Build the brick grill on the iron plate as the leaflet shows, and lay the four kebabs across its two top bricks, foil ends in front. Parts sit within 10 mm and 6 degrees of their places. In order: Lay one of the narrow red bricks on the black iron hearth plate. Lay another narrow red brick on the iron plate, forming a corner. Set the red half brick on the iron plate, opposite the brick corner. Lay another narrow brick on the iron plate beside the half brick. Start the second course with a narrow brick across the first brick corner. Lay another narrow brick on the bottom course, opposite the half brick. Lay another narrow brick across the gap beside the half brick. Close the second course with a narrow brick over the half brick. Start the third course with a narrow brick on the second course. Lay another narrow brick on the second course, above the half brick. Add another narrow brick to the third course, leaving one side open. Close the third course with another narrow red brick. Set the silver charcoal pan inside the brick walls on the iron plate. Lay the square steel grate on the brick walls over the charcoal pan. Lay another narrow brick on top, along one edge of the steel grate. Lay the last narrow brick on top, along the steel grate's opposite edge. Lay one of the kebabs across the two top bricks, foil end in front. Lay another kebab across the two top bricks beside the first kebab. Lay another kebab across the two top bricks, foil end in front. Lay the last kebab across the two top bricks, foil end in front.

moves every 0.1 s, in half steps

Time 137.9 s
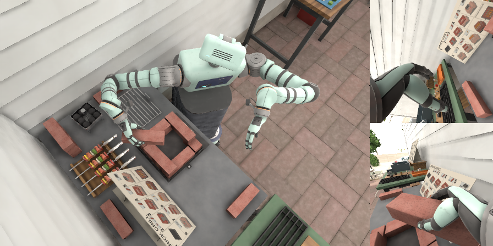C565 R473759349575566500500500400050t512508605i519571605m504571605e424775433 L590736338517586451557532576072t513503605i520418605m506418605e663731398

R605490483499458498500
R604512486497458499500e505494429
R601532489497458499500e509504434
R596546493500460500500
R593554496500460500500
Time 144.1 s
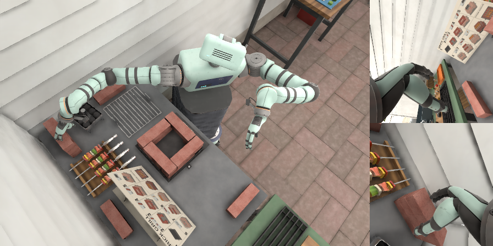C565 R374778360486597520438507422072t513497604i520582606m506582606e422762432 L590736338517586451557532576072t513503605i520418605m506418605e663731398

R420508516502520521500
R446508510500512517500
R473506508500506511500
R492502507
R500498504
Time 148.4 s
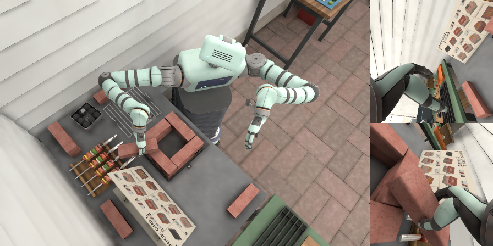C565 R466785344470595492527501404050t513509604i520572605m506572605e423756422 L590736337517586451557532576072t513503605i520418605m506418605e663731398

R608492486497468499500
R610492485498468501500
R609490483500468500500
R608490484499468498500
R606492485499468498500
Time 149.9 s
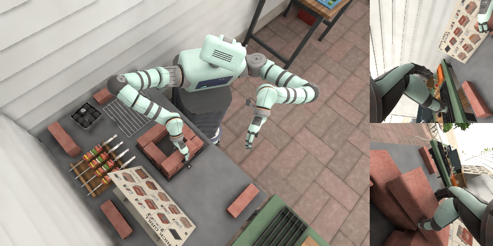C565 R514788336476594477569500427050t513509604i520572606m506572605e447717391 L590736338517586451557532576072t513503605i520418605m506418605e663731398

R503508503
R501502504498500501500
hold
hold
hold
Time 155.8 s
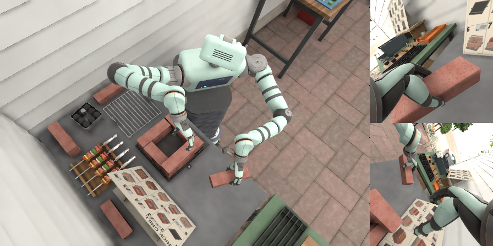C565 R514733335476594477569500428072t513497604i520581605m506582605e448708400 L574789314471595492474501597051t511492605i521429606m506429605e642762383

L441442574501540502500e501478497
R502496506 L441444574501540502500t506462489e494478496
L440446572500540500500e489478494
L438446573500540500500e484476491
L437454576501540502500e479482491
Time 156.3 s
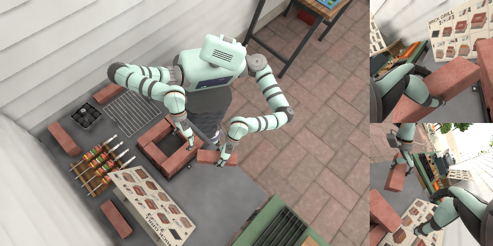C565 R514733335476594477569500428072t513497604i520581605m506582605e448708400 L557777334470595503511501599051t513492605i521429606m506429605e642757382

L435460577501542502500e473486491
L435468577500542500500e469492491
L436476578500542500500e465496488
L436484578501544502500e461502487
L433488577501544502500e455506489
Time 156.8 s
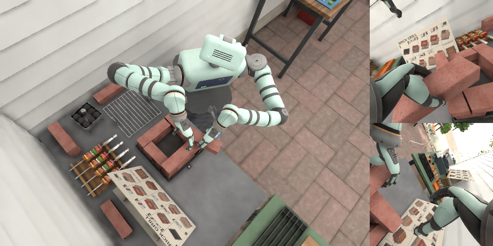C565 R514733335476594477569500428072t513497604i520581605m506582605e448708400 L539773354473595515549501587051t513492605i521429606m506429605e634756379

L433490577500542500500e449506490
L439492575500540500500e450506492
L452498559501532502500e459510494
L468500540501520502500e469510497
L486498520501510502500e482506498
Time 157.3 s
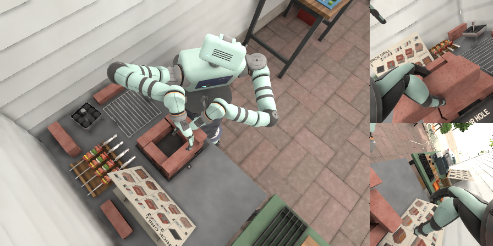C565 R514733336476594476569499428072t513497604i520581605m506582605e448708400 L526774370479595521572501569051t513492605i521429606m506429605e623758378

Le493500498
hold
L503492503
R501496504
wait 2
L503492503
R502496506
hold
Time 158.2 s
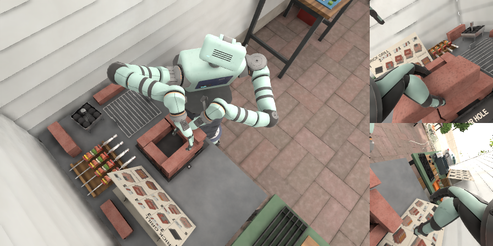C565 R514733336476594476569499428072t513497604i520581605m506582605e448708400 L526774370478595522572501569051t513492605i521429606m506429605e623759377

hold
hold
L503520503501500497500
L504548505
L504556505
L503548503
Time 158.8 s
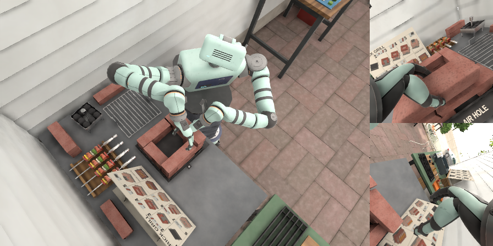C565 R514733336476594476569499428072t513497604i520581605m506582605e448708400 L526784370479595522572499569051t513492605i521429606m506429605e624765378

L501534502
L501520502
L503506501
hold
hold
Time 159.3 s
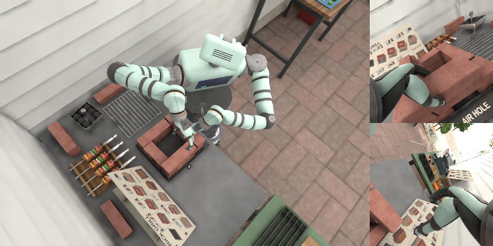C565 R514733336476594476569499428072t513497604i520581605m506582605e448708400 L526790370479595522572500569051t514492605i521429606m506429605e624770379

L501494502
L501498502t502471494i498515498m499515497
Lt501490500i499505500m499505500
L501496504t500501500i500499500m500499500
Lt500501500i500499500m500499500
R498496501500502500500 L501494502t500501500i501498500m501498500
R476500494499510492500 L501490502t500501500i500497500m500497500
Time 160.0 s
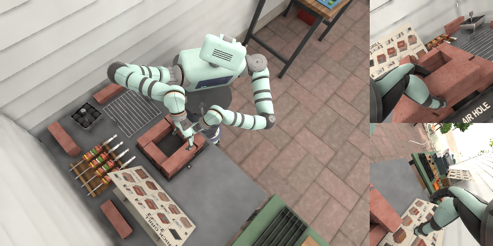C565 R514733336476594477569500427072t513497604i520581605m506582605e448708400 L526790370479595522572500569056t513496605i520427606m506427605e624770379

R449504485500520483500 L501486502t500505499i500494500m500494500
R422510476499530475500 L501470502t500511499i500489500m500490500
R406512472497536469500 L501450502t500508500i500491500
R399514471498538467500 L501428502t500504500i500496500m499496500
R399514471498540467500 L501414502i499501499
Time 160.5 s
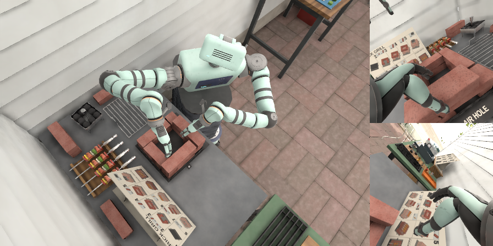C565 R493737328495598480544484411072t513497604i520581605m506582605e434727401 L526779370479595522572500569075t513505604i521416606m506418606e623761378

R400514470499540468500 L503428503i499502500e487452494
R399512471499540468500e473578513 L503450503t499499500e489470498
R399514471499540468500 L501472502e491482499
R399514471497542469500 L501488504e496494500
R399514471497542469500
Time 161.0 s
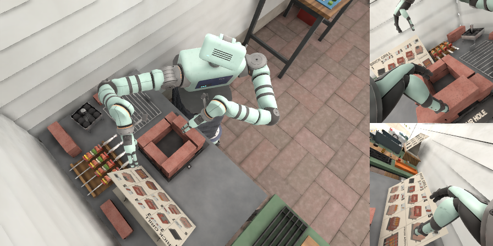C565 R465741319518595476501476403072t513497604i520581605m506582605e427748404 L526768370479595522572500569073t513503604i520418606m505418606e622753377

R399514471498540467500 L503498501
R399514472498540467500
R399514472496542467500
R399516472496542467500
R402522474497540469500
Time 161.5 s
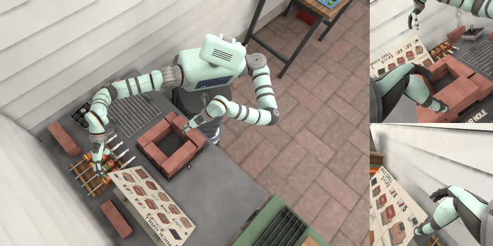C565 R438746310537586464458481411072t513497604i520581605m506582605e426758406 L526768370479595522572500569073t513503604i520418606m505418606e622753377

R412538476498536473500
R424556480498530477500
R445576485497524482500
R462590491498518488500
R469596493499514492500
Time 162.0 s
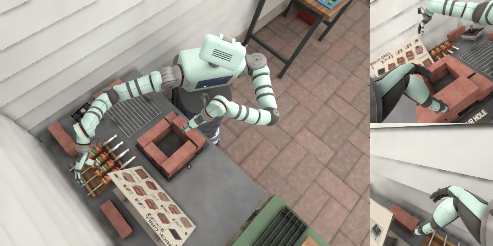C565 R419765304544576453434492425072t513497604i520581605m506582605e427768407 L526768370479595522572499569073t513503604i520418606m505418606e622753377

R470596494499512492500
R470596494498512490500
R472596494500512489500
R476594494501512491500
R481588496500510494500
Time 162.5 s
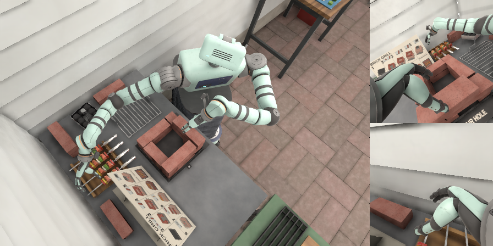C565 R411793301546572448426499433072t513497604i520581605m506582605e430782408 L526768370479595522572500569073t512503604i520418606m505418606e622753377

R493562494499506496500
R506536487
R518518480
R525508475
R518502485
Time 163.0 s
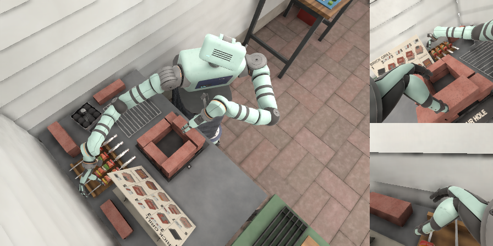C565 R413804296546571447424500435072t513497604i520581605m506582605e434788404 L526768370479595522572500569073t513503604i520418606m505418606e622753377

hold
hold
hold
R503494501
R513500489
R529512465499498498500
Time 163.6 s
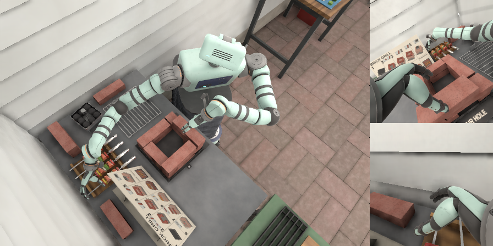C565 R415805294546571446424500435072t513497604i520581605m506582605e435788403 L526768370479595522572500569073t512503604i520418606m505418606e622753377

R541520450
R546522448
R549520449
R548520452
R545518455t500506500i500492500m500494500
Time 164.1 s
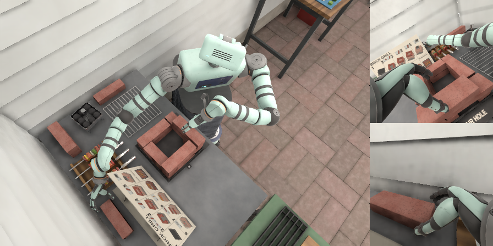C565 R426812279547571447425501434072t513497604i520581605m506582605e443791390 L526768370479595522572499569073t512503604i520418606m505418606e622753377

R539516461t500512500i500487500m500488500
R529510474t500512500i500486500m500487500
R513500490t500512500i500494500m500488500
R504496500t500505500i499496500m500499500
Rt501520498i499489500m500493499
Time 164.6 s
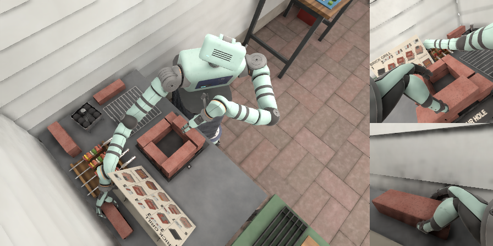C565 R432815273547571447424500435053t513505604i520571605m506572605e448791384 L526768370479595522572500569073t512503604i520418606m505418606e622753377

Rt503534493i498482498m499486497
Rt503538491i498480497m499483496
Rt504539489i498478496m499481495
Ri499477496
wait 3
R492496512498494501500
R478494521498490501500
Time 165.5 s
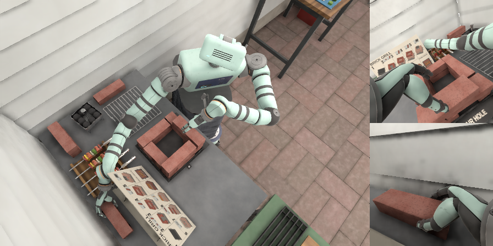C565 R431815274548570448426500432050t514507604i521570605m505570605e447791384 L526768370479595522572499569073t512503604i520418606m505418606e622753377

R470494529500488500500
R469494531500488500500
R473494530500490500500
R477494524502492499500t501530494i498483498m500486497
R487492516502494499500t500511500i499494500m500495500
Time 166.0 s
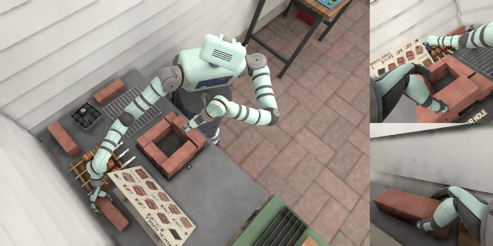C565 R424815280553570452433500426051t514507604i520570605m506571605e444789387 L526768370479595522572500569073t512503604i520418606m505418606e622753377

Rt500499500i500501500m500501500
R498490507t500499500i500501500
Rt501499500i500502500m500502500
R501490504t500499500i500502500m500502500
R504492500t500495499i500506500m500506500
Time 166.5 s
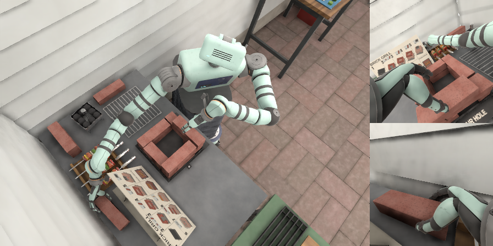C565 R424814280553570453433500425057t514504605i520573605m506573605e444789387 L526768370479595522572500569073t512503604i520418606m505418606e622753377

R519498488497500497500t500490499i500510500m500511500
R535502474493498494500t499492500
R540502470t499496500i500504500m500505500
R535502474497500499500m499500500
R523498487m500499500
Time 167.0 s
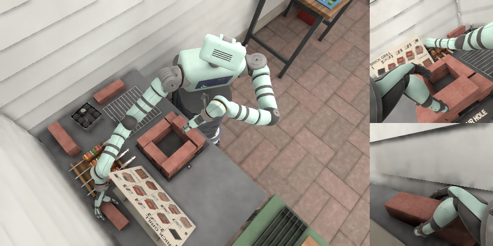C565 R432815273556567451434500425073t513496604i520582605m505582605e448790382 L526768370479595522572499569073t512503604i520418606m505418606e622753377

R510496498t500501500
hold
hold
R501494504501502502500t500504500i500497500m500497500
R503494503t500507500i500495500m500495500
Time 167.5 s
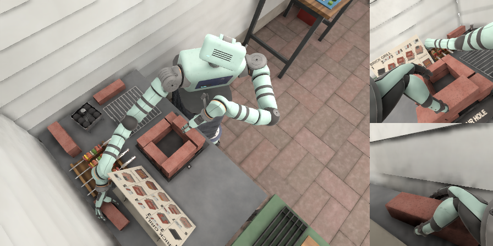C565 R432815273555568451433500425069t513499604i520580605m506581605e449790382 L526768370479595522572499569073t512503604i520418606m505418606e622753377

R503494503500502500500
Rt500506500i500496500m500495500
Rt500506500i500495500m500495500
Rt500506500m500495500
Rt500501500i500495500m500495500
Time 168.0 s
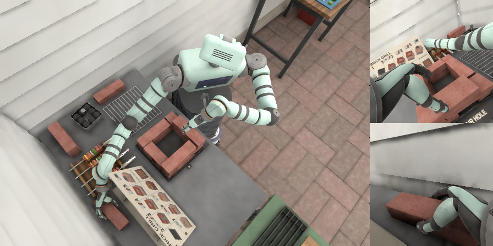C565 R432815273555568451433500426055t513505604i520573605m506573605e449790382 L526768370479595522572500569073t512503604i520418606m505418606e622753377

R501496504i500495500m500495500
Ri500499500m500499500
Rt500516499i499494500m500494499
Rt501531495i499488499m499488497
Rt503541490i498481498m499482496
Rm499482496
Rt503540489i498480497m500480495
hold
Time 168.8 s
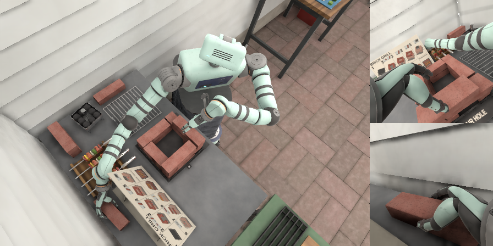C565 R432815273555568451433500426050t513508605i520571605m506571605e449790382 L526768370479595522572500569073t512503604i520418606m505418606e622753377

Rt503540488
R501492504
R500478506
R497460510
R494442513498498501500
R490434519498496501500
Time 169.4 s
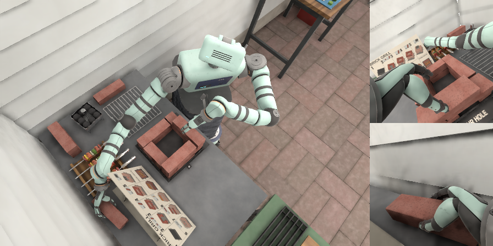C565 R431810274555568451433500426050t509508604i520571605m506572605e446788384 L525768369480595523572499569073t512503604i520418606m505418606e622753377

R477438530498490501500
R466452541500486500500t508539489
R463466553
R460470563
R461470566498502501500t508540488m499480495
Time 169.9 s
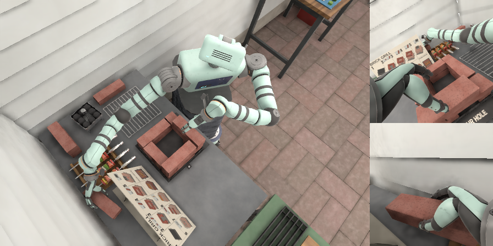C565 R422801285558568455439500421050t510508604i520571605m506572605e439785391 L526768370479595523572499569073t512503604i520418606m505418606e622753377

R462470568498504501500e478506547
R462470568500506500500e481504546
R461472566e481498544
R461472565499504498500e481496544
R463474566499504498500e483496545
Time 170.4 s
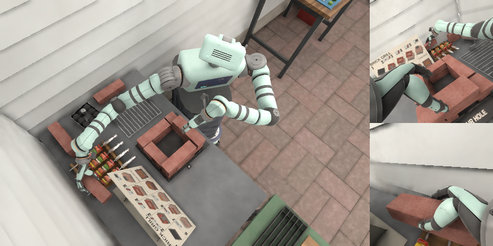C565 R411795302556568453435500424050t511508605i519571605m505572605e432785406 L526768370479595522572499569073t512503604i520418606m505418606e622753377

R468472568500504500500e485496549
R479472573500504500500t508540488e487498554
R503476574
R526480572500502500500
R540484566
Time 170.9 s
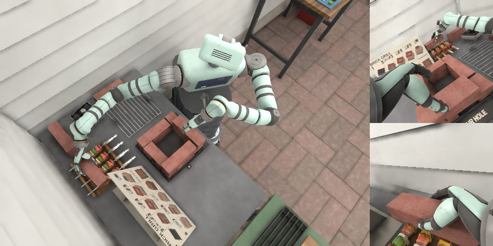C565 R408791320554568451433500426050t512508605i519571605m505571605e429786424 L526768370479595522572499569073t512503604i520418606m505418606e622753377

R547484561
R552486562
R551488560
R544488552
R536488542499500498500
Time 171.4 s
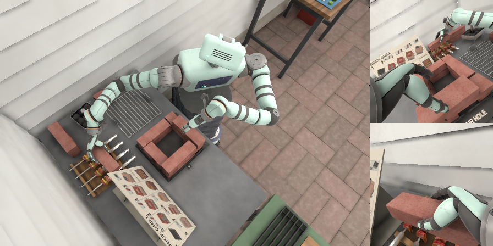C565 R421789336554568451433500426050t513508605i519571605m505571605e430789441 L526768370479595522572499569073t512503604i520418606m505418606e622753377

R521490526
hold
R501492504
hold
hold
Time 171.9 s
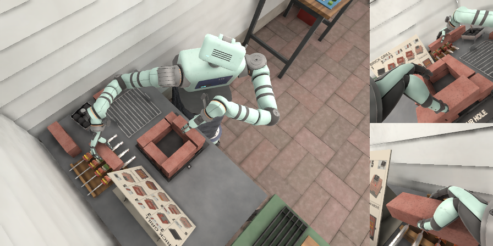C565 R423789338555568451433500426050t513508605i519571605m505571605e431790444 L526768370479595522572499569073t512503604i520418606m505418606e622753377

hold
hold
R503490503t505540488
hold
hold
hold
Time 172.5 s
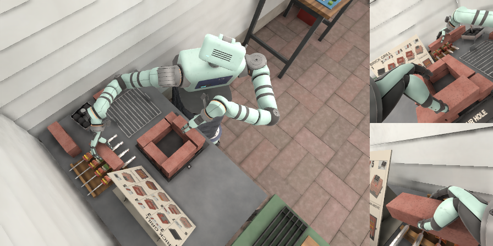C565 R423789338555568451433500426050t512508605i519571605m505571605e431790444 L526768370479595522572499569073t512503604i520418606m505418606e622753377

R502486506 L502492506
R502476506e493476505 L502484506e498468505
R500464506498500501500e487452511 L502470506e502444512
R501452508e486438514 L503458507e501434519
R501446508e487434511 L503454507e499432520
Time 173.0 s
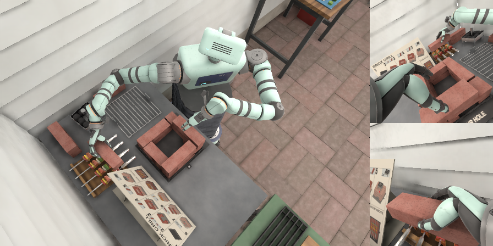C565 R423782339555567450433499426050t512508605i519571605m505571605e429781446 L525761370480595522572500569073t512503604i520418606m505418606e624743379

R502438506e484428508 L504444505e497426520
R501444504e487436505 L503448503e495434519
R501450502e491446504 L503456501497500499500e492444518
R501452502498500501500e493448503 L503460503e494450517
R501452504e493448505 L503458503e494450517
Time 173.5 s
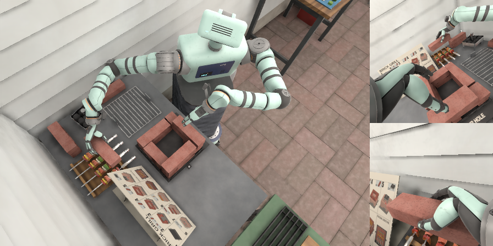C565 R423769339555567450433499426050t512508605i519571605m505571605e426764448 L525748370480596521572500569073t512503604i520418606m505418606e624725385

R502448506e493446503 L503452503e492446518
R504446505e493446503 L504452505e491446516
R504450505e492448501 L503456503e493450516
R501454504e494452500 L503460503e492454514
R501452502e494450500 L503458503e492454514
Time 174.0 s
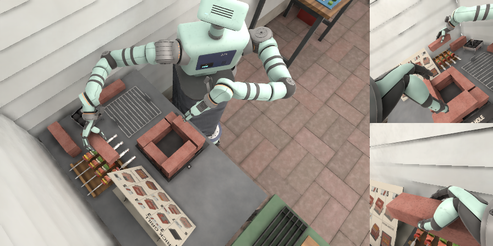C565 R423757339555567450433499426050t512508605i519571605m505571605e424749450 L525737370480596521573500569073t512503604i520418606m505418606e624711390

R501450504e494450500 L503458501501498502500e491452514
R502450506e494448500 L503456503e490450513
R504450505500502500500e494450500 L503456503500500500500e490452513
R503452503e494450500 L505458502e489454511
R503454503e493450498 L505460502e491456510
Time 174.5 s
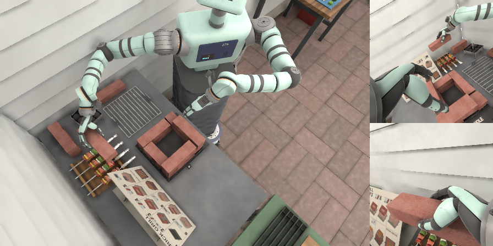C565 R423746338554567450432499426050t512508605i519571605m505571605e422735450 L526725370480595522572499569073t512503604i520418606m505418606e624698394

R503460503e496454500 L503466501e490462508
R501470504502500499500e498460501 L503476501e490468508
Rt505540488e499476498 L503488503501500502500e491480504
hold
hold
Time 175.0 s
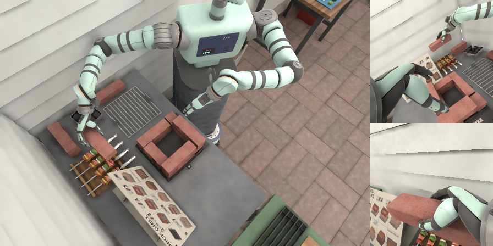C565 R423743339555567450432500426050t511508605i519571605m505571605e422727451 L525722370479595523572499569073t512503604i520418606m505418606e624692396

L503494501500500500500
hold
hold
R505492502499492503500
R508500499499482503500
